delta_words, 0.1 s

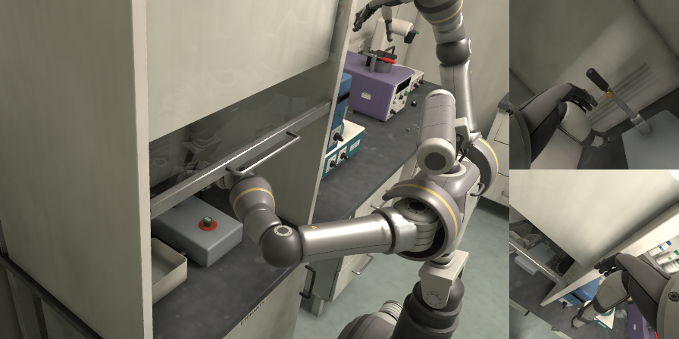R 350 375 1285, 0 100 0, -79 0 61, 81, tips 13 -10 103, 18 89 104, 3 90 105, -11 90 102, -24 88 86. L -93 852 1226, -46 83 32, 72 56 -42, 50, tips 13 -8 104, 18 -71 106, 3 -70 105, -10 -71 102, -23 -73 91. Camera 1111, 5 54 84, 100 -10 0

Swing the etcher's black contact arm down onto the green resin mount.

R right 0 L left 26 up 28 away 13 tipaway 2 cw 3 tipleft 6 open 1t500500500i500500500m500500500r500500500
